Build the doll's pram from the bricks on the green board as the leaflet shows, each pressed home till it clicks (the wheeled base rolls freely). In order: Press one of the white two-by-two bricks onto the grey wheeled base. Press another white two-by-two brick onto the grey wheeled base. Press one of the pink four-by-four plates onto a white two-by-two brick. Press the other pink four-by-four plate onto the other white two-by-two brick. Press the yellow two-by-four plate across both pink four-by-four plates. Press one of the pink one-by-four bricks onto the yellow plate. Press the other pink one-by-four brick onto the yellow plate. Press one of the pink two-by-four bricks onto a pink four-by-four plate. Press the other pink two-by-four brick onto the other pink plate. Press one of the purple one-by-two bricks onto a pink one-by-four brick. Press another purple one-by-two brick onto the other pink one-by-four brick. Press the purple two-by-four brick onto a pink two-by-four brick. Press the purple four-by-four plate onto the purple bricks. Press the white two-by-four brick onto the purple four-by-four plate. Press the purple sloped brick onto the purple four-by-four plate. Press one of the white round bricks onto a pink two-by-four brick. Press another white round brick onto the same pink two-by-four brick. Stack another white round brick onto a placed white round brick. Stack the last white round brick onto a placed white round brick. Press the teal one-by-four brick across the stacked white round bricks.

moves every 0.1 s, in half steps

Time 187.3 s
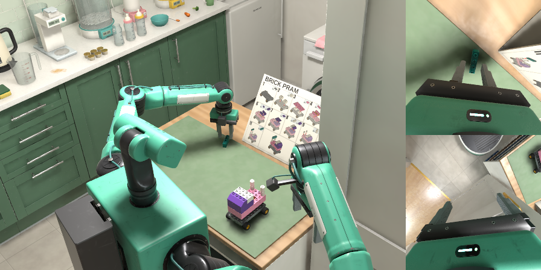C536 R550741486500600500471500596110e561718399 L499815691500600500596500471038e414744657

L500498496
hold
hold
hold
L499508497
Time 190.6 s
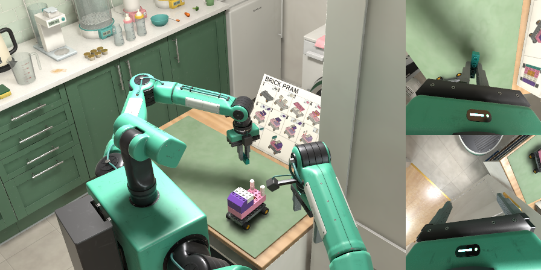C536 R550741485500600500471500596110e561717399 L517794625501600500592499540014e427731654

L523468398498468499500e560474484
L526468397498468499500e564472481
L525470399498470499500e569472475
L523474407500472500500
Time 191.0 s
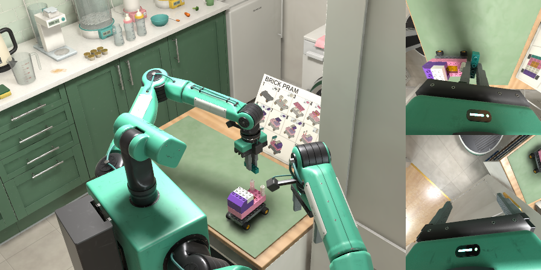C536 R550741485500600500471500596110e561717398 L523788603501600500580499560014e441725650

L520480417500474500500
L516496435498480499500
L509512457498486499500
L501516478
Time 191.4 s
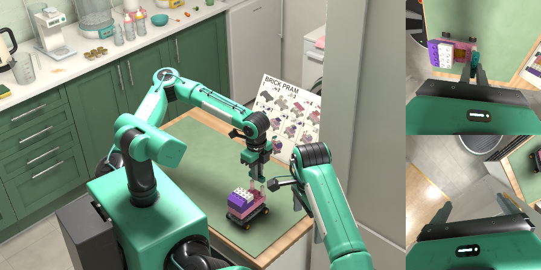C536 R550741485500600500471500596110e561717399 L527788590501600500571499570014e451722646

L498512492
L497506498
L498502499
hold
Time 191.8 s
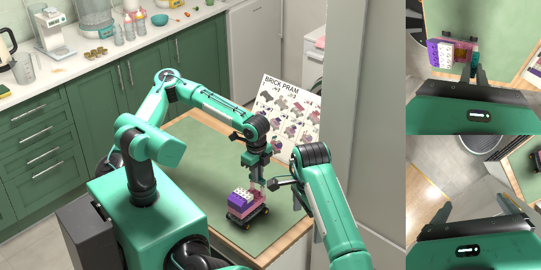C536 R550741485500600500471500596110e561717398 L527789590501600499571499570014e452723645

hold
hold
L497498501500498500500
hold
L497504501
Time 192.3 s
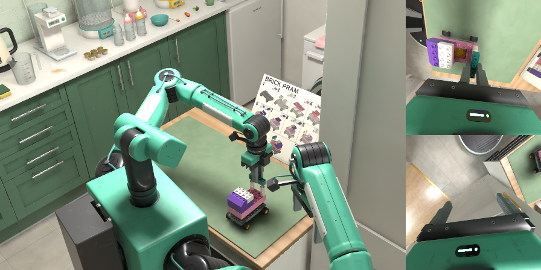C536 R550741485500600500471500596110e561717398 L527789590501600499571499571014e452723645

L497508501
L497510501
L497508501
L496508500
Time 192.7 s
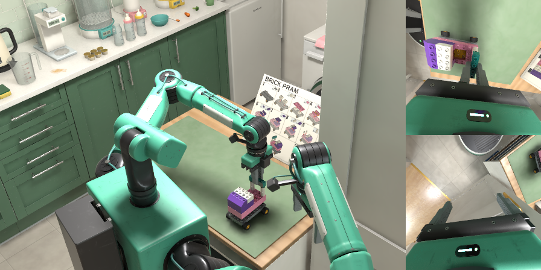C536 R550741485500600500471500596110e561717398 L527792590501600499571499571014e453724646

L497508498
L498510499
hold
hold
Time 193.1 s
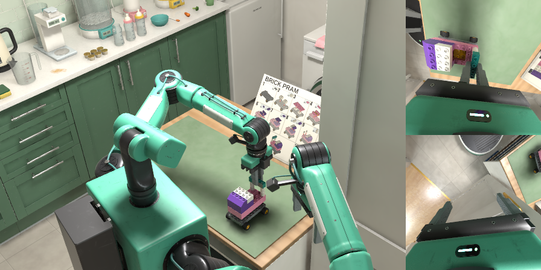C536 R550741485500600500471500596110e561717398 L527792590501600500571499571014e453725646

L497506501
hold
hold
L498508499
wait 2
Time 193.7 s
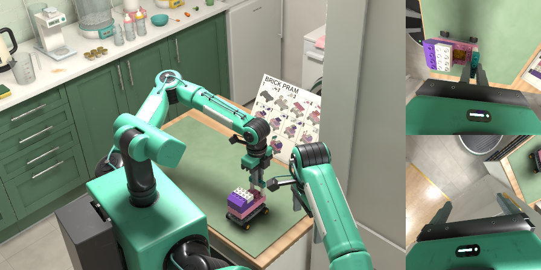C536 R550741485500600500471500596110e561717399 L527792590501600500571499571014e453725646

hold
L498498499
L498498499500500500510
hold
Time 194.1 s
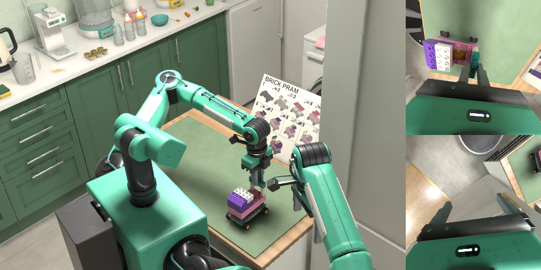C536 R550741485500600500471500596110e561717399 L527792590501600500571499571024e453725646

L496494500
L496478500
L497460498
L491440495
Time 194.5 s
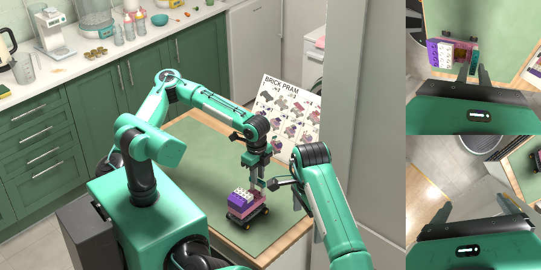C536 R550741485500600500471500596110e561717398 L527788590501600500571499571024e452723645

L481430489500498500540
L459430475500500500540e480462495
L441438462500500500540e475460495
L438446460500500500520e477468496
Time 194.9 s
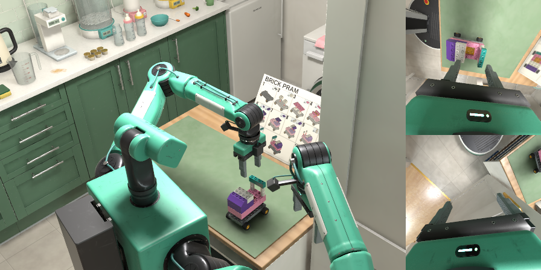C536 R550741485500600500471500596110e561717398 L519774584502600500570499571068e448715645

L443456463e479476497
L455466470e486480497
L466474478
L477484487
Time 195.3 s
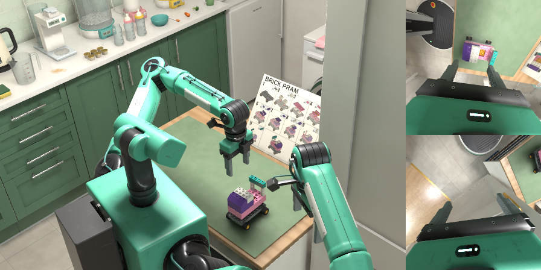C536 R550741485500600500471500596110e561717398 L509766578502600500571499571070e444710644

L486490492
hold
hold
hold
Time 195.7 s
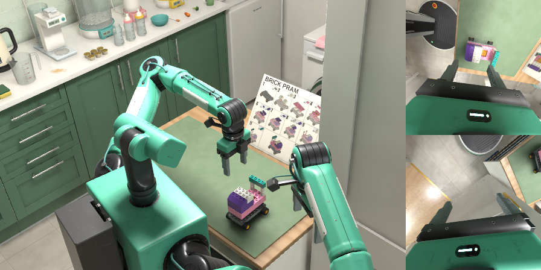C536 R550741485500600500471500596110e561717398 L508765577501600499571499571070e443709644

hold
hold
L495500501
hold
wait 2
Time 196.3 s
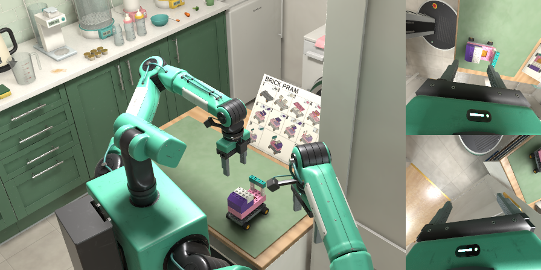C536 R550741485500600500471500596110e561717398 L508765577501600499571499571070e443710644

hold
hold
hold
hold
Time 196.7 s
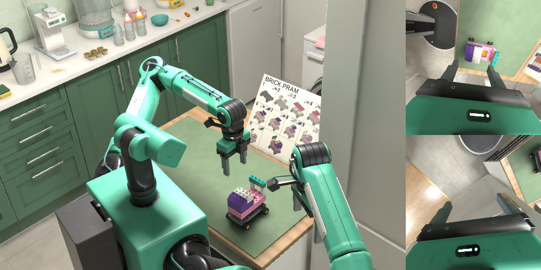C536 R550741485500600500471500596110e561717398 L508765577501600499571499571070e443710644

hold
hold
hold
hold
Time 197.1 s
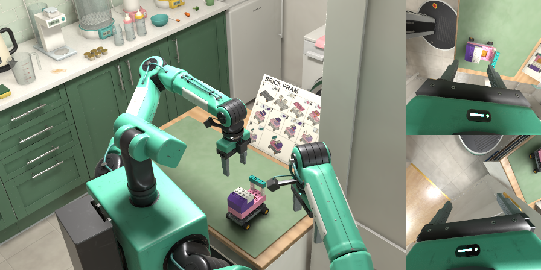C536 R550741485500600500471500596110e561717398 L508765577501600499571499571070e443710644

done
